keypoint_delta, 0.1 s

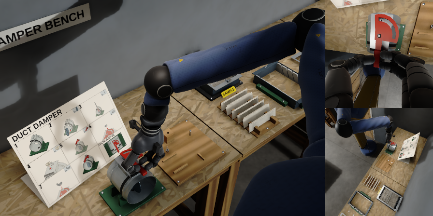R -65 983 763, -18 98 -3, 76 16 63, 10, tips 0 -21 160, 15 12 161, -15 12 160. Base. Camera 2086, 0 68 73, 100 0 0

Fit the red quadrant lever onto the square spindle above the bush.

R500501500506502506490499493t500511493i500492495m500494496 B500500500
